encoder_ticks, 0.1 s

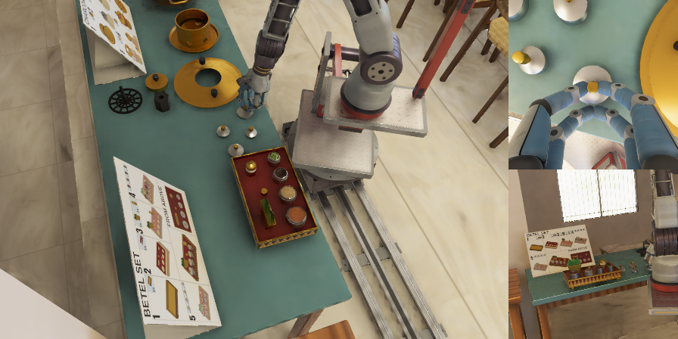R joints 87 25 141 85 11 -37, 361 -392 28, 20 -20 -96, -69 -73 0, 8, tips 18 -12 146, 18 12 146, -18 6 143, -18 -4 143. Torso joints 380. Base. Camera 1305 -248 1105, -53 -6 -84, -17 99 3
3039,2338,3657,3015,2174,1622,8,18,-12,146,18,12,146,-18,6,143,-18,-4,143,380,0,0,2048

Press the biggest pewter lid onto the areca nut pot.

3037,2320,3657,2929,2177,1712,0,18,9,135,18,-19,128,-18,-17,130,-18,18,130,380,0,0,2048
